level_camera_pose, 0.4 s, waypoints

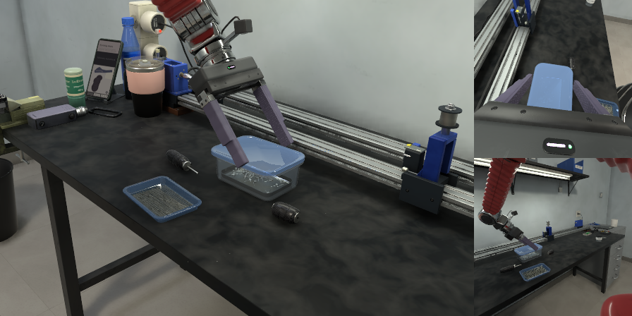R 52 345 775, 47 75 -46, -70 0 -71, 108. Camera 416, 1 42 91, 100 -1 0
R513586444547575454430500429108

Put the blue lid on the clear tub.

R513586444548574453430500429119
